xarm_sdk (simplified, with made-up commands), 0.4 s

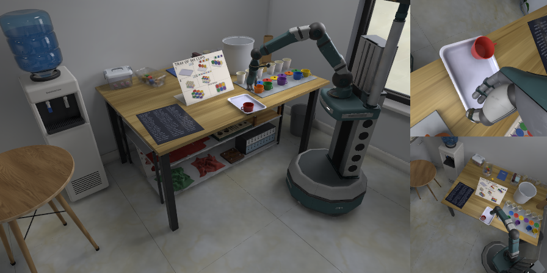R 569 -156 858, -29 -47 -83, 62 57 -54, 22, tips 15 28 125, 21 65 126, 4 65 126. Base. Camera 919 1622 1678, 0 -83 -56, -100 3 -4
arm.set_servo_cartesian([568.9, -155.8, 858.0, -147.0, 7.6, 137.3])
arm.set_gripper_position(193)
arm.move_thumb(15.1, 28.3, 124.6)
arm.move_index(20.8, 65.1, 125.5)
arm.move_middle(4.5, 65.1, 125.5)
base.move(0.0, 0.0, 0.0)

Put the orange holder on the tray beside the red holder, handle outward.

arm.set_servo_cartesian([524.4, -227.3, 856.1, -143.3, -2.0, 169.0])
arm.set_gripper_position(205)
arm.move_thumb(15.2, 28.2, 124.5)
arm.move_index(20.8, 66.1, 125.5)
arm.move_middle(4.5, 65.3, 125.5)
